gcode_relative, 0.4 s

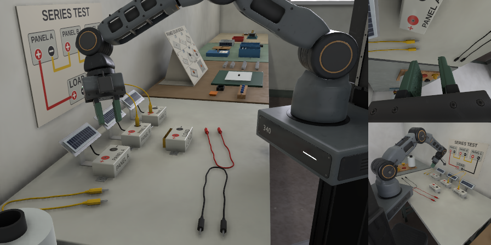R 591 -119 150, -5 45 -89, -100 -4 3, 30. Base. Camera 677 650 427, -32 -88 -36, -94 35 -1

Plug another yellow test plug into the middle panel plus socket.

G91 G1 X33.6 Y40.1 Z-30.8 A-9.0 B-4.8 C33.1 S30.3
